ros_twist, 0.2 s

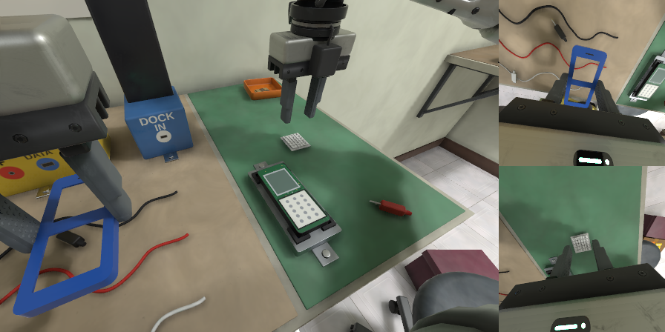R 408 -189 63, 1 0 -100, 12 -99 0, 39. L 233 87 107, 0 0 -100, 17 -99 0, 51. Base. Head -15 44. Camera 119 -21 242, 69 -18 -70, -26 -97 0

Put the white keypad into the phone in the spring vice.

right_twist: {linear: {x: -0.051, y: 0.002, z: -0.048}, angular: {x: 0.00, y: 0.00, z: 0.00}}
right_gripper: {position: 0.039}
left_twist: {linear: {x: 0.000, y: 0.000, z: 0.000}, angular: {x: 0.00, y: 0.00, z: 0.00}}
left_gripper: {position: 0.036}
cmd_vel: {linear: {x: 0.000, y: 0.000}, angular: {z: 0.00}}
head: {pan: 0.00, tilt: 0.00}
